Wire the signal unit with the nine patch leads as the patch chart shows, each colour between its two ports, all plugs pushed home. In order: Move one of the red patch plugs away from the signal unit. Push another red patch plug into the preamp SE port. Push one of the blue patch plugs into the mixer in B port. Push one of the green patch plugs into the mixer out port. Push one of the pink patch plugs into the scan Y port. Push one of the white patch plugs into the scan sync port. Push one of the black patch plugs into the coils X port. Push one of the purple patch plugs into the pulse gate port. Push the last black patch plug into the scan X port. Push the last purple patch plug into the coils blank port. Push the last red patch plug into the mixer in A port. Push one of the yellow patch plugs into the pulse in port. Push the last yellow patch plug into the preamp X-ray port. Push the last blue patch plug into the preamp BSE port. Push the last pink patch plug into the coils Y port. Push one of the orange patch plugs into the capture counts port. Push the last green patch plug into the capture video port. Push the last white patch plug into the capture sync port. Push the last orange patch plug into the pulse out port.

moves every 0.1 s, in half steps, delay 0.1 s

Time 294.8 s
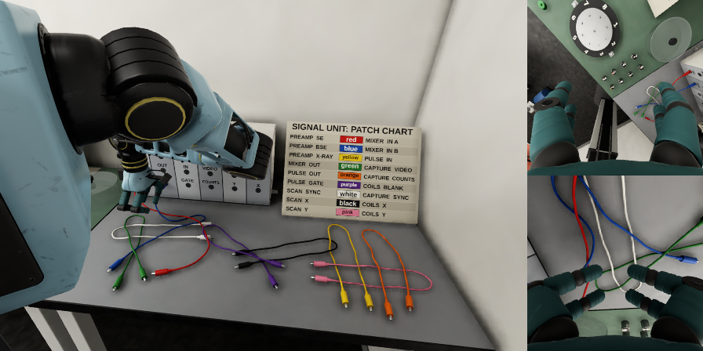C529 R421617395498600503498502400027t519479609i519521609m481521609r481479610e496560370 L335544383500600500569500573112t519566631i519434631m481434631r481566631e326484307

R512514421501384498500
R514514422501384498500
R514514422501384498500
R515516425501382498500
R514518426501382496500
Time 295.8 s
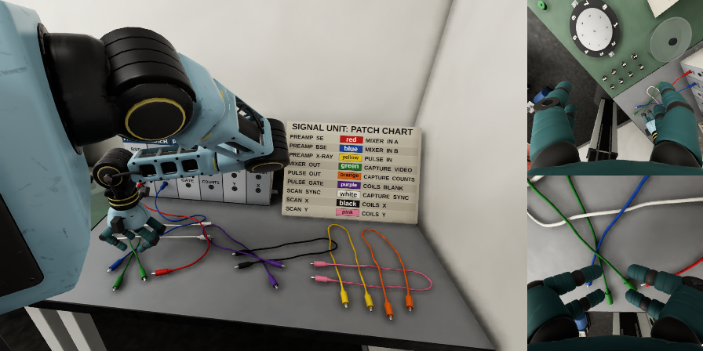C529 R427625366498600502600502508027t519479609i519521609m481521609r481479610e503556370 L335544383500600500569500573112t519566631i519434631m481434631r481566631e326484307

R509520471503412499500
R504516482503438499500
R502514488501462498500
R500508494500482500500
hold
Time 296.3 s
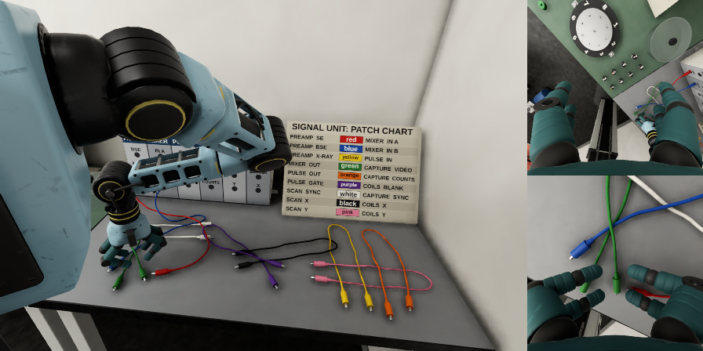C529 R428628362498600503584500554027t519479609i519521609m481521609r481479610e503555370 L335544383500600500569500573112t519566631i519434631m481434631r481566631e326484307

R501500498
hold
hold
R503506499
R504516500
R504526500
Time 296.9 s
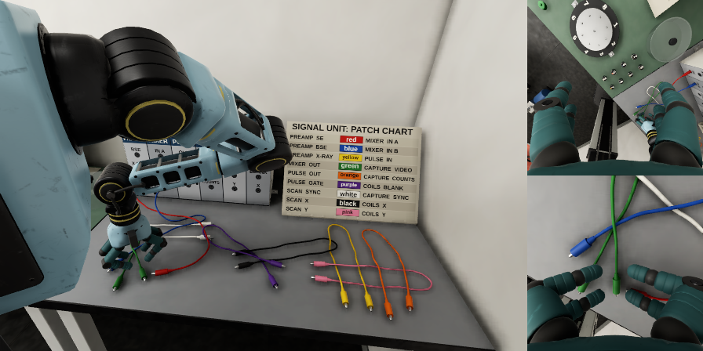C529 R428629362498600502582500557027t519479609i519521609m481521609r481479610e503555370 L335544383500600500569500573112t519566631i519434631m481434631r481566631e326484307

R503532499
R501532498
R501528498503500499500
R501520498
R501514498
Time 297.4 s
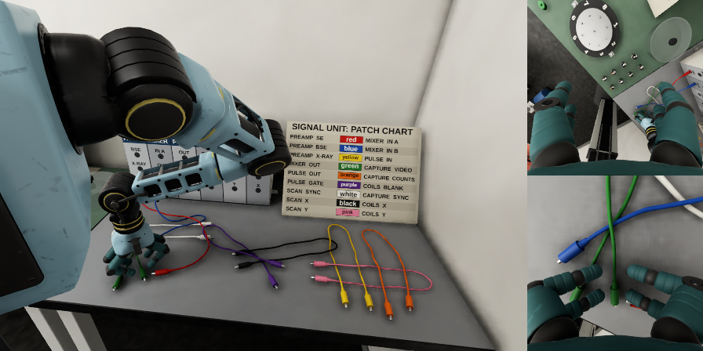C529 R429635362498600503582500557027t519479609i519521609m481521609r481479610e502558369 L335544383500600500569500573112t519566631i519434631m481434631r481566631e326484307

hold
hold
hold
hold
R501504498t500505500i500495500m500495500r500505500
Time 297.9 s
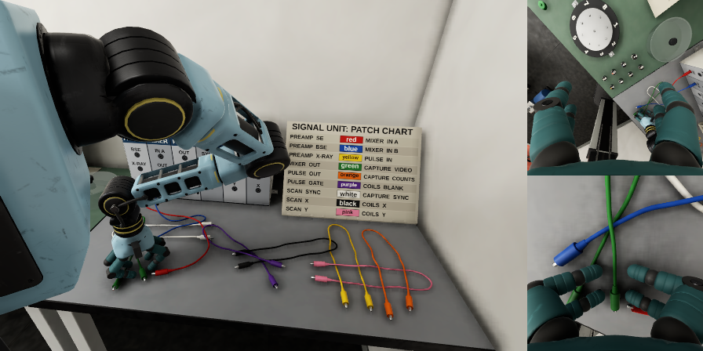C529 R429636362498600503582500557027t519479609i519521609m481521609r481479609e502558369 L335544383500600500569500573112t519566631i519434631m481434631r481566631e326484307

hold
Rt500505500i500495500m500495500r500505500
R501506498t500505500i500495500m500496501r500504501
Rt500505500i500495500m500496501r500504501
R501506498t500505500i500495500m500496501r500504501
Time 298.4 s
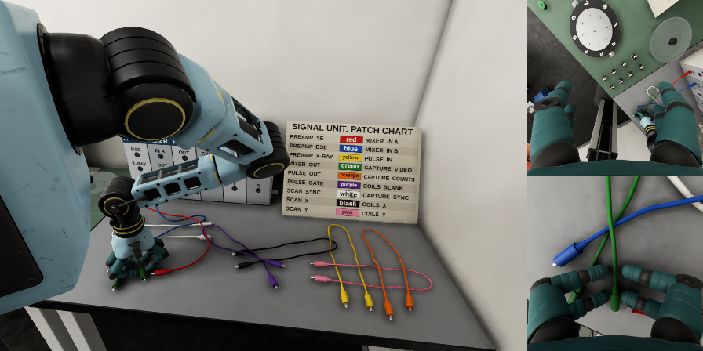C529 R429637362498600503582500557013t519486609i519515609m481514608r481486608e502558369 L335544383500600500569500573112t519566631i519434631m481434631r481566631e326485307

R503508499t500505500i500495500m500501501r500499501
Rt500505500i500495500
R503508499t500505500i500495500
Rt500505500i500495500
R503508499500500500500t500502499i500497498m500498500r500502500
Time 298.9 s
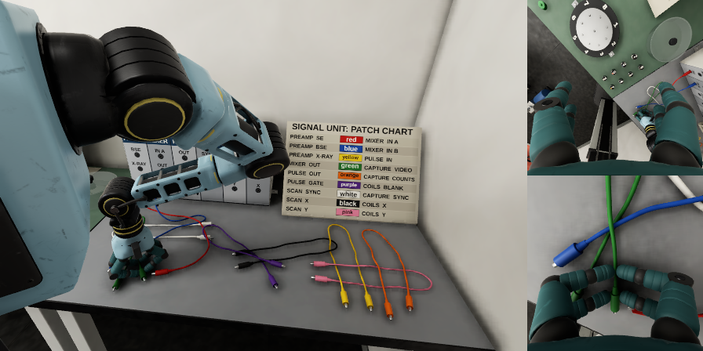C529 R429637362498600503582500557000t519493609i519509609m481513608r481487608e502558369 L335544383500600500569500573112t519566631i519434631m481434631r481566631e326485307

Rt500506495i500490493m500491495r500509495
R503508499t500510491i500484486m500485489r500515489
R503504499t500511491i500483485m500484488r500516488
R503498499i500484486
R503490499i500486488
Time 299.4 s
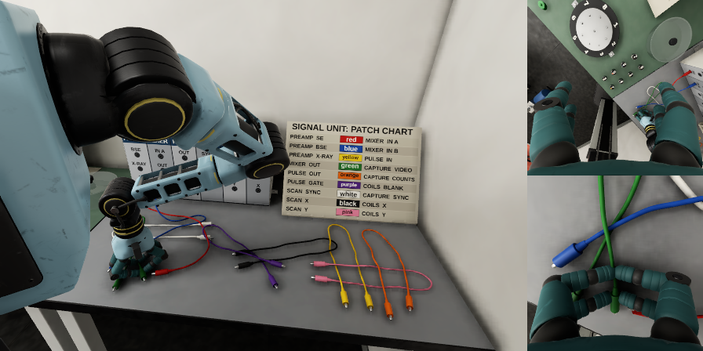C529 R429637362498600503582500557000t519495607i519506607m481511606r481489606e502558369 L335545383500600500569500573112t519566631i519434631m481434631r481566631e326485307

R503476499
R501464498
R501458498
R499460497
R501468498
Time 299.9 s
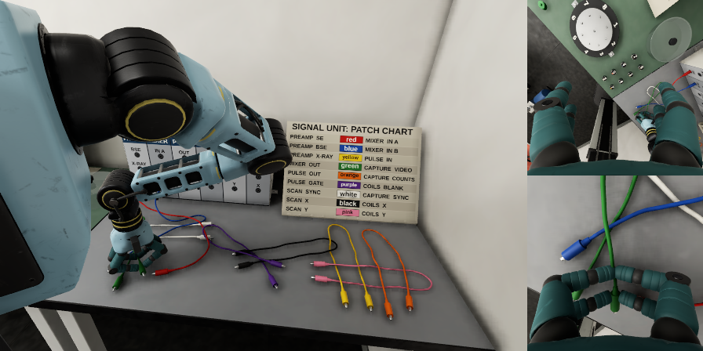C529 R429631362498600503582500557000t519495607i519506607m481511607r481489607e503556369 L335544383500600500569500573112t519566631i519434631m481434631r481566631e326484307

R499478497
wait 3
R501498498
hold
hold
R499494497500510500500
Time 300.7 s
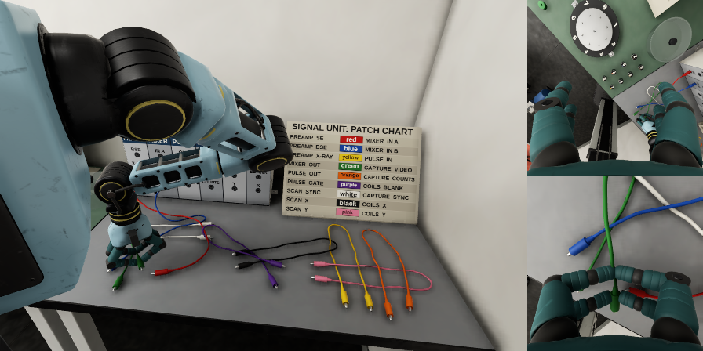C529 R429628362498600503582500557000t519495607i519506607m481511607r481489607e503555370 L335544383500600500569500573112t519566631i519434631m481434631r481566631e326484307

R496488499500522500500
R494478500500552500500
R492470505500580500500i500486488
R490464509502604501500
R486462514502616501500
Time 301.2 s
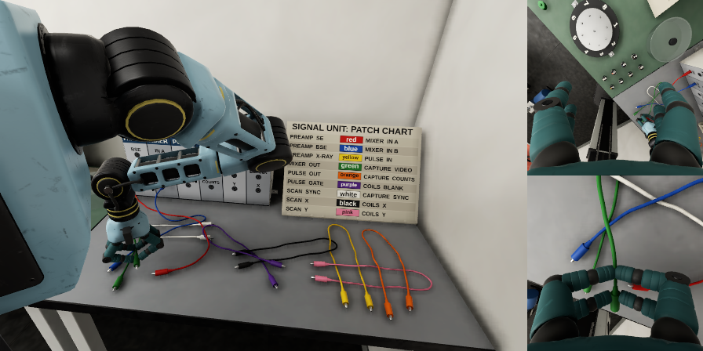C529 R428625362499600503593500536000t519495607i519506607m481511607r481489607e503556369 L335544383500600500569500573112t519566631i519434631m481434631r481566631e326484307

R485462518502622501500
R483464523500622500500
R483466528501624498500
R484468532501624498500
R484468537502624501500
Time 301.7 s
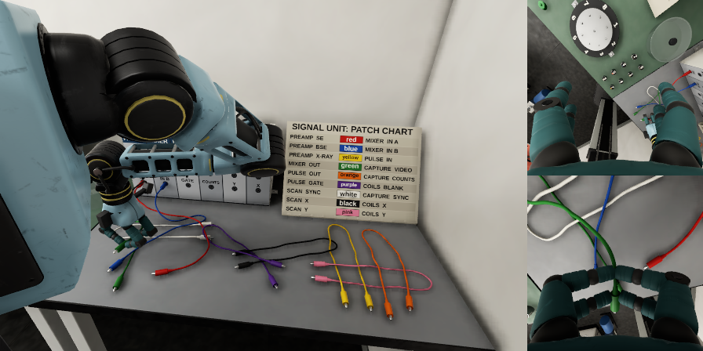C529 R425617367502600503584500446000t519495607i519506607m481511607r481489607e500560368 L335544383500600500569500573112t519566631i519434631m481434631r481566631e326484307

R485472541502622501500
R486474544502622501500
R485478548502622501500
R486480550502624501500
R487482553502624501500e475510505
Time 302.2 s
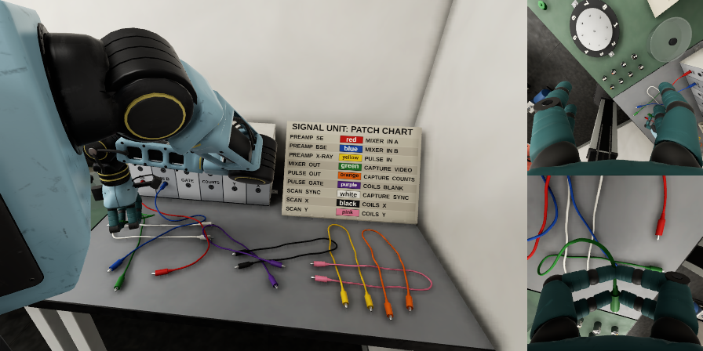C529 R422612375503600501521500402000t519495607i519506607m481511607r481489607e496563368 L335544383500600500569500573112t519566631i519434631m481434631r481566631e326484307

R488484555502624501500e477502511
R489486558502622501500e477502511
R491490559501622503500e481496512
R493492559501622503500e483498511
R494494562503622503500e480502508
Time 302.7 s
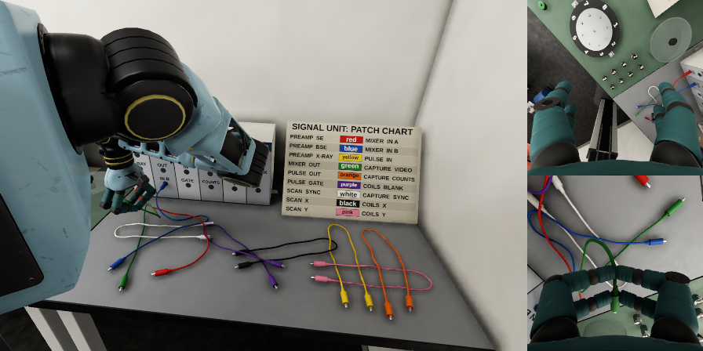C529 R420609387503600499438501421000t519495607i519506607m481511607r481489607e492565369 L335544383500600500569500573112t519566631i519434631m481434631r481566631e326484307

R495494564502620501500
R498498576502612501500
R498502587502598501500
R501506601504566501500
R503508608504536501500
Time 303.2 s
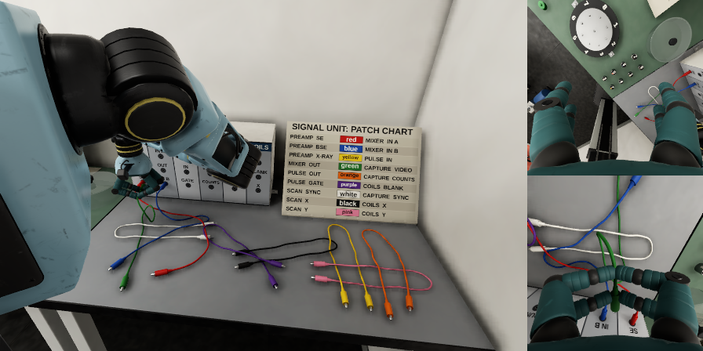C529 R419609402501600498400500492000t519495607i519506607m481511607r481489607e486566370 L335544383500600500569500573112t519566631i519434631m481434631r481566631e326484307

R505508596
R506508575
R504506546
R504502525
hold
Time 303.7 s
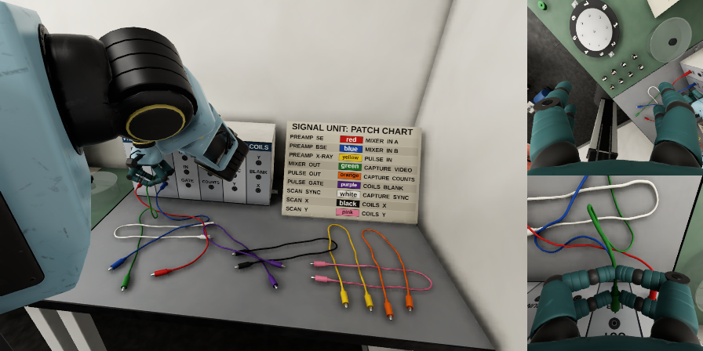C529 R419611421500600498400500508000t519495607i519506607m481511607r481489607e480563375 L335545383500600500569500573112t519566631i519434631m481434631r481566631e326484307

R501498503
hold
hold
hold
R501500503502500501500
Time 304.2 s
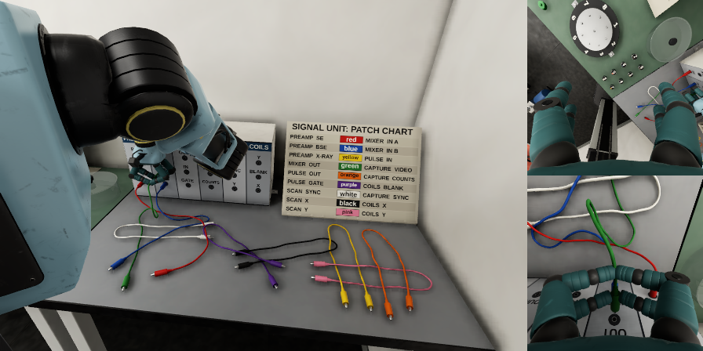C529 R419611422500600499400500507000t519495607i519506607m481511607r481489607e480563375 L335544383500600500569500573112t519566631i519434631m481434631r481566631e326484307

R501500509
R503500514
R503498514
R502498511
R501498509503500499500
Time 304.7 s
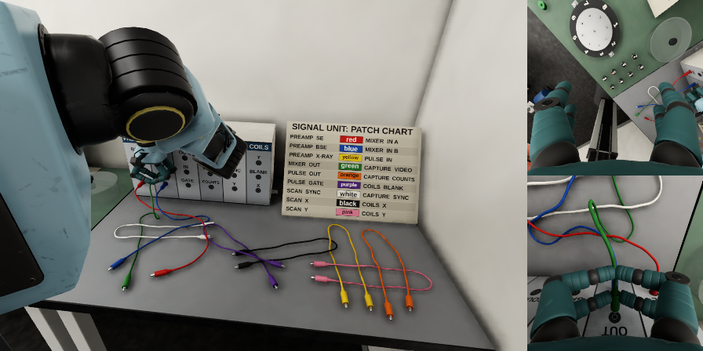C529 R420611424500600499400500507000t519495607i519506607m481511607r481489607e479562375 L335544383500600500569500573112t519566631i519434631m481434631r481566631e326484307

hold
R499498502
R500498500
R500498500500500500500
hold
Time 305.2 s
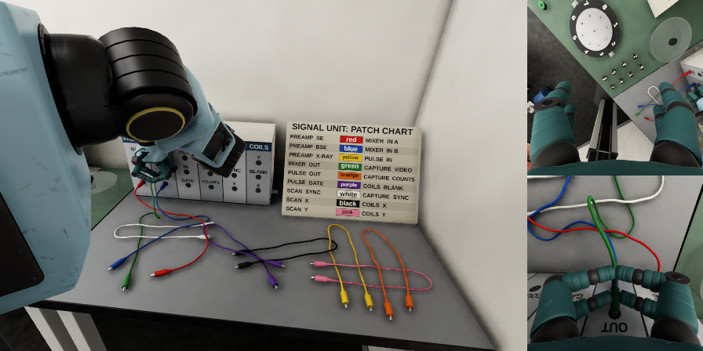C529 R420611425500600500400500507000t519495607i519506607m481511607r481489607e479562376 L335544383500600500569500573112t519566631i519434631m481434631r481566631e326484307

R500498500
R500498500
R500498500
R500498500
R501498503
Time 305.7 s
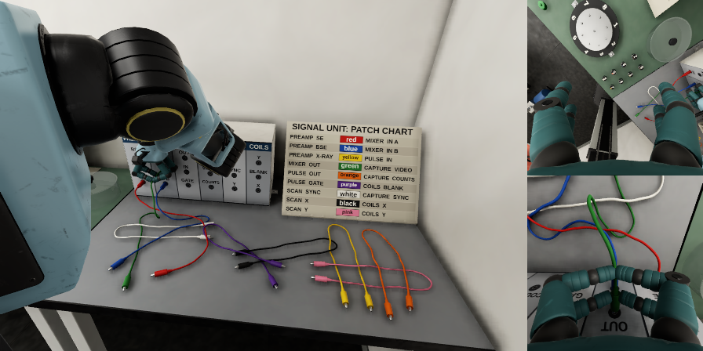C529 R420611426500600500400500508000t519495607i519506607m481511607r481489607e478561376 L335544383500600500569500573112t519566631i519434631m481434631r481566631e326484307

hold
R501500503
R500500504
hold
hold
